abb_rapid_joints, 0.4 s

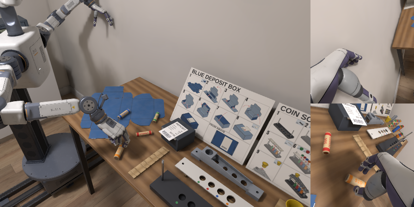R joints 86 78 -93 95 61 -56 50, 569 -508 840, 1 0 -100, 93 -38 1, 39, tips 15 20 124, 23 74 126, 7 74 125, -10 40 64, -21 39 59. L joints 57 91 -22 112 99 -82 20, 434 408 1093, 4 -13 -99, -99 11 -6, 96, tips 15 12 123, 21 -106 124, 4 -106 125, -13 -107 122, -23 -98 105. Torso joints 582. Base. Camera 678 -1221 1553, 6 81 -58, 100 -8 0
T_ROB_R: MoveAbsJ [85.6,77.6,-92.9,94.9,60.5,-56.2,49.9], vmax, fine, tool0;
T_ROB_R: g_MoveTo 38.8;
T_ROB_R: Set_thumb [14.9,20.0,124.3];
T_ROB_R: Set_index [23.4,74.0,125.6];
T_ROB_R: Set_middle [6.6,73.7,125.2];
T_ROB_R: Set_ring [-9.9,40.1,63.5];
T_ROB_R: Set_little [-21.1,38.7,59.1];
T_ROB_L: MoveAbsJ [57.2,91.1,-21.9,112.0,98.6,-82.1,20.4], vmax, fine, tool0;
T_ROB_L: g_MoveTo 96.0;
T_ROB_L: Set_thumb [15.1,12.3,123.0];
T_ROB_L: Set_index [21.1,-105.7,124.2];
T_ROB_L: Set_middle [4.0,-106.2,125.5];
T_ROB_L: Set_ring [-12.6,-106.6,121.7];
T_ROB_L: Set_little [-22.8,-98.2,105.1];
Set_torso [582.4];
Set_base [0.0,0.0,0.0];

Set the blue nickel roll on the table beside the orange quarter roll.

T_ROB_R: MoveAbsJ [90.1,66.7,-96.6,107.3,51.3,-75.2,79.1], vmax, fine, tool0;
T_ROB_R: g_MoveTo 40.9;
T_ROB_R: Set_thumb [15.0,18.9,124.3];
T_ROB_R: Set_index [23.3,75.2,125.5];
T_ROB_R: Set_middle [6.6,74.7,125.2];
T_ROB_R: Set_ring [-9.9,40.1,65.5];
T_ROB_R: Set_little [-20.8,38.8,59.3];
T_ROB_L: MoveAbsJ [57.2,89.8,-21.7,108.3,95.7,-82.9,20.3], vmax, fine, tool0;
T_ROB_L: Set_thumb [15.0,12.0,123.1];
T_ROB_L: Set_middle [3.9,-106.0,125.5];
T_ROB_L: Set_ring [-28.5,-116.3,116.6];
T_ROB_L: Set_little [-40.9,-121.9,86.2];
Set_torso [581.4];
